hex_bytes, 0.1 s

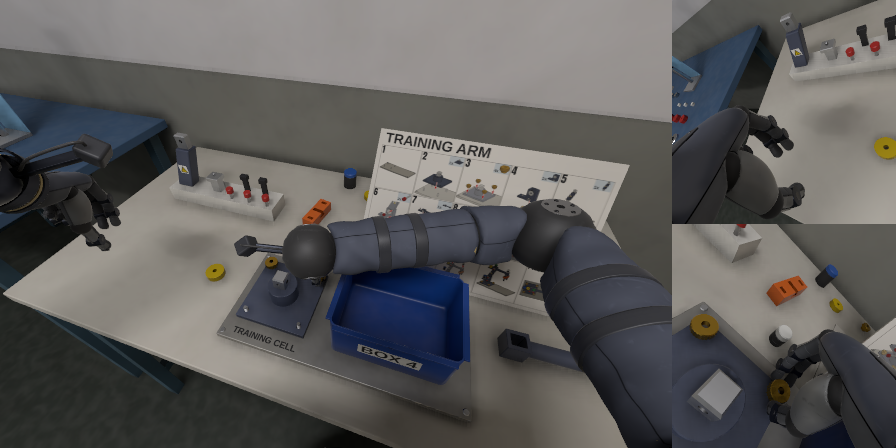R -35 480 347, 0 100 0, 13 0 99, 21, tips 15 28 124, 25 63 126, 6 64 125, -10 43 56, -22 42 50. L -365 321 312, 0 100 0, 39 0 -92, 38, tips 15 -20 124, 24 -73 125, 6 -73 125, -10 -40 66, -22 -39 60. Base. Head 2 44. Camera 523, 0 70 72, 100 0 0

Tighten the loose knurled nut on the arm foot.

800800800800800800BEA8008008008028108038008118028008008008008008008008008008008008009A2800800800800800800800800800800800800800800800800800800800800
